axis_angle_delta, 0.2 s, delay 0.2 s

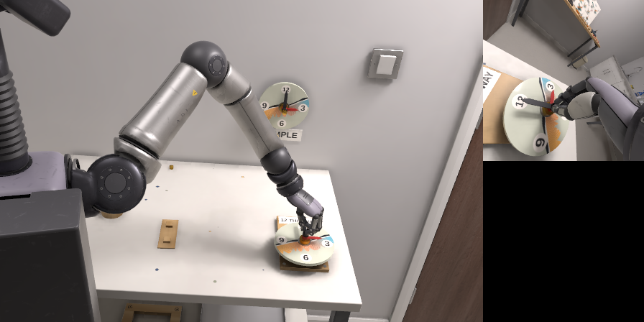R 168 -594 85, 0 -1 -100, -67 -74 1, 0, tips 14 32 105, 18 45 105, 3 45 105, -9 34 55. Base. Camera -627 -185 830, 81 -23 -54, -24 -97 6

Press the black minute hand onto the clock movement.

position: 0.0 0.1 -1.7; rotation: 0.97 -0.17 -0.17 0.3; gripper: 0.4; thumb: -0.1 0.0 -0.1; index: 0.0 0.4 0.1; middle: -0.1 0.3 0.3; ring: 0.0 0.0 -0.1
base: 0.0 0.0 0.0
